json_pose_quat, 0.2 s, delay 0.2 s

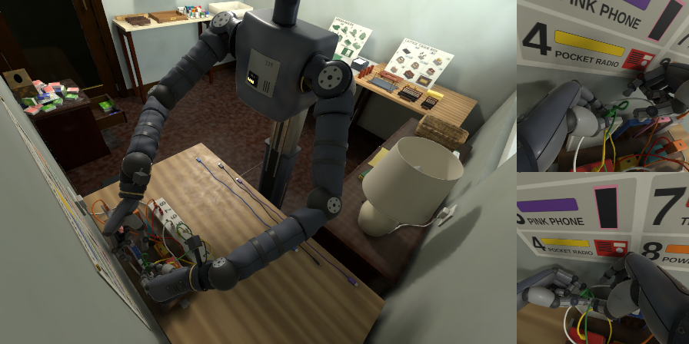R 671 122 224, 2 68 -73, 100 -8 -4, 17, tips 15 24 124, 15 69 126, 6 43 74, -10 41 66, -21 39 60. L 664 170 183, 1 -83 -56, -100 -2 1, 0, tips 16 -41 125, 16 -61 126, 7 -44 68, -10 -42 60, -21 -40 54. Base. Camera 708 497 856, -56 -42 -72, -69 71 12
{"right": {"position": [0.671, 0.122, 0.224], "rotation": [0.261, -0.688, -0.627, -0.254], "gripper": 0.017, "thumb": [0.015, 0.024, 0.124], "index": [0.015, 0.069, 0.126], "middle": [0.006, 0.043, 0.074], "ring": [-0.010, 0.041, 0.066], "little": [-0.021, 0.039, 0.060]}, "left": {"position": [0.664, 0.170, 0.183], "rotation": [0.333, 0.634, -0.614, 0.332], "gripper": 0.000, "thumb": [0.016, -0.041, 0.125], "index": [0.016, -0.061, 0.126], "middle": [0.007, -0.044, 0.068], "ring": [-0.010, -0.042, 0.060], "little": [-0.021, -0.040, 0.054]}, "base": [0.000, 0.000, 0.000]}

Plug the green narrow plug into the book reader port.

{"right": {"position": [0.669, 0.139, 0.209], "rotation": [0.261, -0.680, -0.628, -0.276], "gripper": 0.016, "index": [0.015, 0.069, 0.125], "middle": [0.006, 0.043, 0.073], "ring": [-0.010, 0.041, 0.065], "little": [-0.021, 0.039, 0.059]}, "left": {"thumb": [0.016, -0.048, 0.122], "index": [0.017, -0.054, 0.124], "middle": [0.007, -0.044, 0.067], "ring": [-0.010, -0.042, 0.059], "little": [-0.022, -0.041, 0.054]}}
